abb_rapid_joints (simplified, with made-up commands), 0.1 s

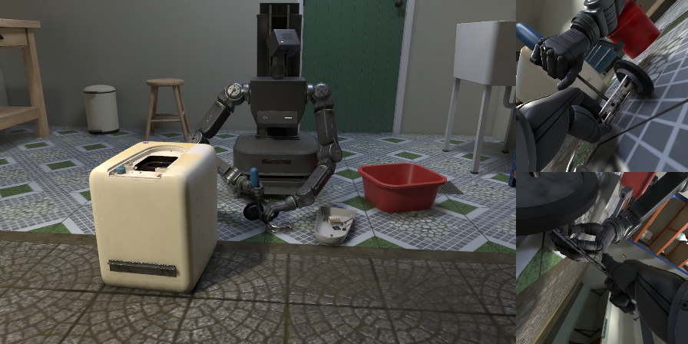R joints 28 39 -65 92 84 10 -118, 553 -75 136, 96 9 -24, -8 99 6, 0, tips 46 84 65, 19 37 44, 4 24 53, -10 23 52, -24 35 63. L joints 28 12 -47 56 108 -39 -97, 513 -40 28, 20 -48 -85, -22 83 -52, 0, tips 14 -32 103, 18 -47 105, 4 -42 104, -10 -40 102, -23 -45 91. Torso joints 48. Base. Camera 2111 3 779, -95 -5 -31, -5 100 0
T_ROB_R: MoveAbsJ [28.1,39.1,-65.2,92.2,84.2,9.6,-117.8], v10, fine, tool0;
T_ROB_R: g_MoveTo 0.0;
T_ROB_R: Set_thumb [46.2,84.0,65.1];
T_ROB_R: Set_index [19.2,37.3,44.5];
T_ROB_R: Set_middle [4.3,24.2,52.9];
T_ROB_R: Set_ring [-9.6,22.7,51.7];
T_ROB_R: Set_little [-23.8,35.2,62.5];
T_ROB_L: MoveAbsJ [28.1,11.5,-46.8,55.9,107.7,-38.8,-97.3], v10, fine, tool0;
T_ROB_L: g_MoveTo 0.0;
T_ROB_L: Set_thumb [13.7,-31.6,103.4];
T_ROB_L: Set_index [17.6,-46.9,105.0];
T_ROB_L: Set_middle [3.7,-41.5,103.7];
T_ROB_L: Set_ring [-9.6,-39.7,101.9];
T_ROB_L: Set_little [-22.7,-45.0,91.4];
Set_torso [48.2];
Set_base [0.0,0.0,0.0];

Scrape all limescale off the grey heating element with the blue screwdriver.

T_ROB_R: MoveAbsJ [26.6,39.0,-64.6,92.5,78.9,12.2,-112.5], v60, fine, tool0;
T_ROB_R: Set_thumb [47.2,84.0,66.1];
T_ROB_R: Set_index [19.3,41.5,46.4];
T_ROB_R: Set_middle [4.4,28.0,48.7];
T_ROB_R: Set_ring [-9.6,24.7,47.7];
T_ROB_R: Set_little [-23.9,34.6,59.3];
T_ROB_L: MoveAbsJ [27.7,10.8,-45.9,54.5,108.5,-39.2,-99.7], v60, fine, tool0;
T_ROB_L: Set_thumb [13.3,-67.7,82.3];
T_ROB_L: Set_index [15.5,-22.4,92.5];
T_ROB_L: Set_middle [4.7,-24.1,90.9];
T_ROB_L: Set_ring [-9.0,-35.3,99.6];
T_ROB_L: Set_little [-21.4,-42.7,90.4];
